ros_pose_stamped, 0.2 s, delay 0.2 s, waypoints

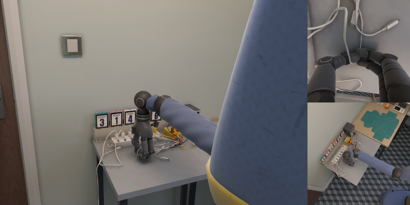R 809 -344 8, 0 1 -100, -98 19 1, 0, tips 0 -9 159, 15 2 159, -15 5 161. Base. Camera 47 349 602, 67 -67 -31, -70 -72 4
pose: {position: {x: 0.8089, y: -0.3438, z: 0.0077}, orientation: {x: -0.635, y: 0.773, z: 0.005, w: 0.001}}
gripper: {position: 0.0000}
thumb: {thumb_x: 0.0000, thumb_y: -0.0087, thumb_z: 0.1588}
index: {index_x: 0.0152, index_y: 0.0020, index_z: 0.1587}
middle: {middle_x: -0.0152, middle_y: 0.0050, middle_z: 0.1605}
base: {forward: 0.0000, left: 0.0000, turn_left: 0.000}

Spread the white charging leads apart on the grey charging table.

pose: {position: {x: 0.7959, y: -0.3123, z: 0.0097}, orientation: {x: -0.713, y: 0.701, z: 0.004, w: 0.000}}
thumb: {thumb_x: 0.0000, thumb_y: -0.0027, thumb_z: 0.1550}
index: {index_x: 0.0152, index_y: 0.0001, index_z: 0.1579}
middle: {middle_x: -0.0152, middle_y: -0.0011, middle_z: 0.1569}
